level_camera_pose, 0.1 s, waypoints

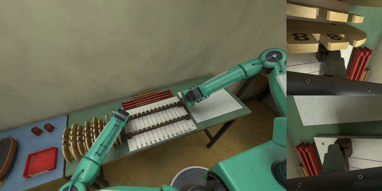R 245 782 606, -13 88 46, 26 48 -84, 0. L -183 782 469, -16 88 45, -27 -48 83, 0. Base. Camera 1646, -4 76 65, 100 5 0
R561695402487588546526548416000 L454695367484588545473452583000 B500500500

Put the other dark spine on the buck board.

R560697401486588545527547416001 L456697368485588546474452584000
